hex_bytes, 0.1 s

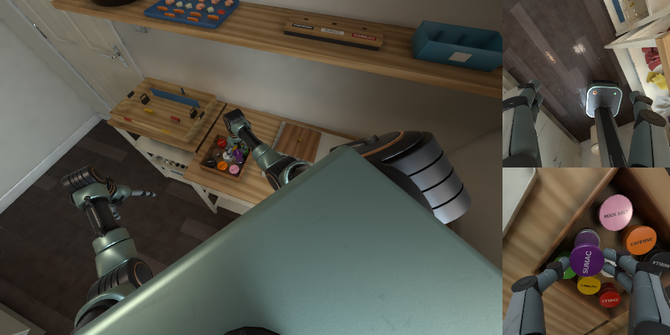R -68 735 491, 0 100 -1, -91 0 -42, 46, tips 0 -32 145, 12 31 146, -12 31 146. L -476 678 196, 0 100 0, 82 0 58, 126, tips 0 75 145, 12 -74 147, -12 -74 147. Base. Camera 1684, 0 88 48, 100 0 0

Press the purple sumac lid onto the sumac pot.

7F4804802800800800BF6800800800800800800800800800800800800800800800000800800800800800800800800800800800800
